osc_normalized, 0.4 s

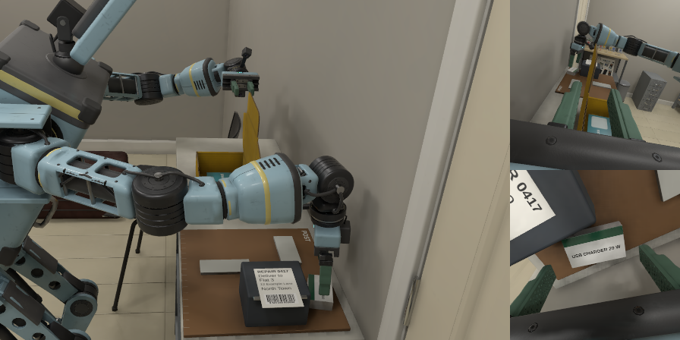R 665 -434 74, 8 -1 -100, 25 97 1, 105. L 578 205 242, -1 -100 0, -100 1 0, 34. Base. Camera 340 -1285 717, 17 88 -43, 99 -15 8

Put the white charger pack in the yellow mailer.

[-0.014, 0.010, -0.245, -0.001, 0.000, 0.007, -0.84, 0.000, 0.000, 0.000, 0.000, 0.000, 0.000, 0.39, 0.000, 0.000, 0.000]
